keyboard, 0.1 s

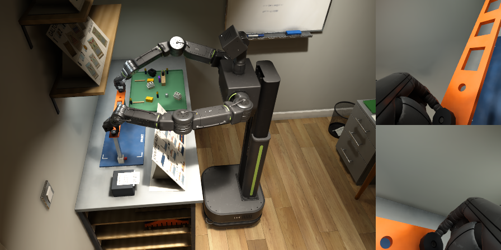R -424 1131 1496, 0 100 -1, -90 0 43, 13, tips 12 21 104, 13 56 105, 5 36 55, -8 34 50, -18 34 44. L -405 1131 1136, 1 100 -1, 87 -1 -50, 13, tips 14 -21 104, 13 -57 105, 6 -36 55, -8 -34 49, -17 -34 45. Base. Camera 1386, -1 69 72, 100 2 0

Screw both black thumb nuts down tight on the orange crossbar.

R> f1 w1 e2 x13 thumb -3 -6 1 index -1 5 1 middle 0 1 1 L> f1 e2 x13 thumb 0 4 1 index -2 -4 1
